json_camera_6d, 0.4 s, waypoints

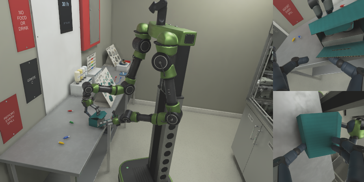R -341 192 1563, 42 88 20, 84 -29 -45, 66, tips 0 -42 141, 12 41 143, -12 41 142. L -262 269 1523, -94 32 9, 15 15 98, 81, tips 0 32 129, 12 -103 128, -12 -30 131. Base. Camera 1780, 7 -91 -41
{"right": {"position": [-0.341, 0.192, 1.563], "rotation": [0.342, -0.363, 0.867, 0.841, -0.294, -0.454], "gripper": 0.066, "thumb": [0.000, -0.042, 0.141], "index": [0.012, 0.041, 0.143], "middle": [-0.012, 0.041, 0.142]}, "left": {"position": [-0.262, 0.269, 1.523], "rotation": [-0.304, -0.934, 0.186, 0.146, 0.148, 0.978], "gripper": 0.081, "thumb": [0.000, 0.032, 0.129], "index": [0.012, -0.103, 0.128], "middle": [-0.012, -0.030, 0.131]}, "base": [0.000, 0.000, 0.000]}

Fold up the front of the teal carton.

{"right": {"position": [-0.341, 0.193, 1.564], "rotation": [0.341, -0.362, 0.868, 0.846, -0.284, -0.451], "gripper": 0.066, "thumb": [0.000, -0.042, 0.141], "index": [0.012, 0.041, 0.142], "middle": [-0.012, 0.040, 0.143]}, "left": {"position": [-0.288, 0.253, 1.527], "rotation": [-0.304, -0.935, 0.185, 0.144, 0.147, 0.979], "gripper": 0.081, "thumb": [0.000, 0.032, 0.129], "index": [0.012, -0.103, 0.128], "middle": [-0.012, -0.030, 0.130]}, "base": [0.000, 0.000, -0.001]}
